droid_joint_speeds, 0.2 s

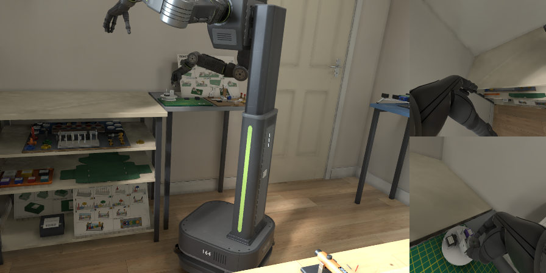R joints 7 20 -10 103 15 -66 34, 526 -214 904, 7 26 -96, 97 -24 0, 12, tips 13 21 104, 13 54 105, 5 37 53, -8 36 47, -18 35 43. L joints -60 74 79 131 80 -76 26, 380 403 1195, 0 0 -100, -100 0 0, 81, tips 13 10 103, 18 -89 104, 3 -90 105, -11 -90 102, -24 -88 86. Torso joints 846. Base. Camera -635 1472 1205, 46 -84 -29, -86 -50 6

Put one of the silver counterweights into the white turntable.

[0.26, -0.24, -0.10, -0.39, -0.30, 0.06, 0.16, 1.00, 0.000, 0.000, 0.000, 0.000, 0.000, 0.000, 0.000, 0.000, 0.000, 0.000, 0.000, 0.000, 0.000, 0.000, 0.000, 0.00, 0.00, 0.00, 0.00, 0.00, 0.00, 0.00, 0.00, 0.000, 0.000, 0.000, 0.000, 0.000, 0.000, 0.000, 0.000, 0.000, 0.000, 0.000, 0.000, 0.000, 0.000, 0.000, 0.000, 0.000, 0.000, 0.00]
